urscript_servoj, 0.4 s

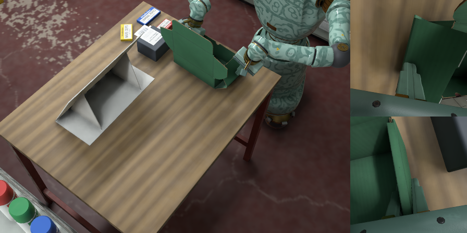R joints 90 41 -80 109 82 -95 91, 601 -156 27, 46 6 -89, 11 -99 -1, 12. L joints 109 40 -91 97 126 -87 87, 568 130 87, 3 -32 -95, 11 -94 33, 0. Torso joints 176. Base. Camera 1545 756 1459, -38 -39 -84, -72 69 1
servoj([1.5681, 0.7088, -1.4011, 1.9037, 1.4366, -1.6533, 1.5894]) # right
rq_move(228) # right
servoj([1.9004, 0.7022, -1.5899, 1.6907, 2.2047, -1.5239, 1.5239]) # left
rq_move(255) # left
set_torso([0.176])
set_base([0.000, 0.000, 0.0000])

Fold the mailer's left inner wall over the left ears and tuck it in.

servoj([1.5483, 0.7132, -1.4022, 1.9083, 1.3946, -1.6259, 1.5804]) # right
rq_move(229) # right
servoj([1.9153, 0.6789, -1.5959, 1.6819, 2.2068, -1.5367, 1.5464]) # left
set_base([0.000, 0.000, 0.0002])
